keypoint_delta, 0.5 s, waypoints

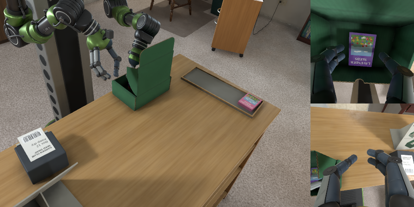R -105 521 687, 38 73 -57, -68 -20 -71, 23, tips 0 -21 145, 12 19 146, -12 20 146. L -3 685 870, 15 98 -15, -70 0 -71, 83, tips 0 50 146, 12 -50 147, -12 -50 146. Base. Camera 746, 6 68 73, 100 -9 0

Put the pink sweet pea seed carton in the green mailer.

R500497498504499502498497496t500500500i500500500m500500500 L465312483553478455572455446t500501500i500500500m500500500 B500500500
